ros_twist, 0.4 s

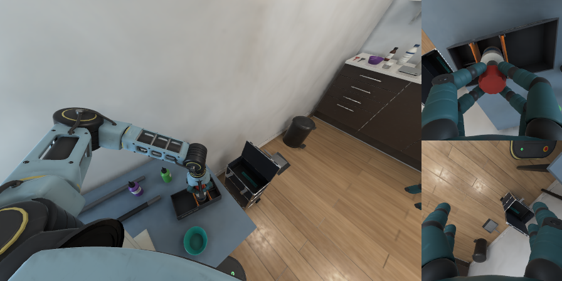R 370 -434 1195, 0 0 -100, 0 100 0, 112, tips 19 -66 131, 19 66 131, -19 66 131, -19 -66 131. L 356 146 919, 1 0 -100, -49 87 0, 15, tips 20 16 129, 19 -15 129, -19 -15 129, -19 17 129. Base. Head 18 48. Camera 128 23 1500, 63 21 -74, 31 -95 0

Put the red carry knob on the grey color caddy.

right_twist: {linear: {x: 0.000, y: 0.000, z: 0.000}, angular: {x: 0.00, y: 0.00, z: 0.00}}
right_gripper: {position: 0.112}
right_thumb: {thumb_x: 0.000, thumb_y: 0.000, thumb_z: 0.000}
right_index: {index_x: 0.000, index_y: 0.000, index_z: 0.000}
right_middle: {middle_x: 0.000, middle_y: 0.000, middle_z: 0.000}
right_ring: {ring_x: 0.000, ring_y: 0.000, ring_z: 0.000}
left_twist: {linear: {x: 0.000, y: 0.000, z: 0.000}, angular: {x: 0.00, y: 0.00, z: 0.00}}
left_gripper: {position: 0.035}
left_thumb: {thumb_x: -0.002, thumb_y: 0.004, thumb_z: 0.000}
left_index: {index_x: 0.000, index_y: -0.004, index_z: -0.001}
left_middle: {middle_x: 0.000, middle_y: -0.005, middle_z: -0.001}
left_ring: {ring_x: 0.000, ring_y: 0.004, ring_z: -0.001}
cmd_vel: {linear: {x: 0.000, y: 0.000}, angular: {z: 0.000}}
head: {pan: 0.00, tilt: 0.00}
